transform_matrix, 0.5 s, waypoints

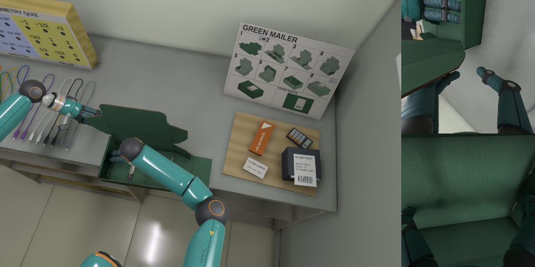R 516 51 852, 15 14 -98, -10 99 13, 126, tips 0 -99 128, 12 98 131, -12 97 132. L 596 211 946, 8 -63 -77, -5 77 -64, 30, tips 0 24 146, 12 -23 146, -12 -23 147. Base. Camera 229 -231 1855, 41 7 -91, 23 -97 3
right matrix: -0.984 -0.100 0.150 0.516 -0.079 0.987 0.141 0.051 -0.162 0.127 -0.979 0.852; gripper: 0.126; thumb: 0.000 -0.099 0.128; index: 0.012 0.098 0.131; middle: -0.012 0.097 0.132
left matrix: -0.996 -0.048 0.078 0.596 -0.087 0.768 -0.634 0.211 -0.030 -0.639 -0.769 0.946; gripper: 0.030; thumb: 0.000 0.024 0.146; index: 0.012 -0.023 0.146; middle: -0.012 -0.023 0.147
base: 0.000 0.000 0.000

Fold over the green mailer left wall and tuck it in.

right matrix: -0.985 -0.099 0.142 0.515 -0.074 0.983 0.169 0.052 -0.156 0.156 -0.975 0.847; thumb: 0.000 -0.096 0.131; index: 0.012 0.106 0.124; middle: -0.012 0.098 0.132
left matrix: -0.996 -0.050 0.079 0.576 -0.089 0.769 -0.633 0.210 -0.029 -0.638 -0.770 0.949; index: 0.012 -0.023 0.147
